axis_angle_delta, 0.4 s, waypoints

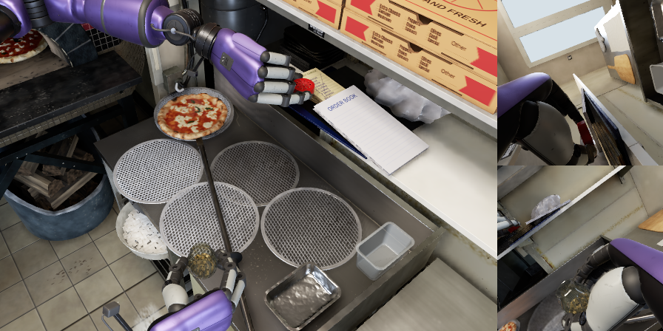R 678 302 1190, -19 92 -34, 98 20 0, 65, tips 26 34 218, 41 124 220, 11 125 219, -18 76 98, -39 73 89. L 870 712 1434, 90 31 -32, -32 95 0, 32, tips 26 -41 218, 26 -119 219, 11 -79 110, -17 -75 98, -39 -73 89. Camera 853 -234 2106, -8 69 -72, 99 12 0

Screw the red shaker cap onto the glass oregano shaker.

right position: 0.0 0.0 0.1; rotation: -0.27 -0.32 -0.91 0.1; gripper: 5.0; thumb: 0.3 2.6 -0.5; index: -0.1 -1.3 -0.3; middle: -0.1 -1.3 -0.4; ring: 0.0 0.1 0.0; little: 0.1 -0.1 0.0
left position: -6.4 -7.6 0.0; rotation: -0.07 0.24 -0.97 6.9; gripper: 1.6; thumb: 0.2 -2.6 -0.6; index: 0.4 2.6 -0.7; middle: 0.0 0.1 0.1; ring: 0.0 0.0 0.0; little: 0.1 0.1 0.0
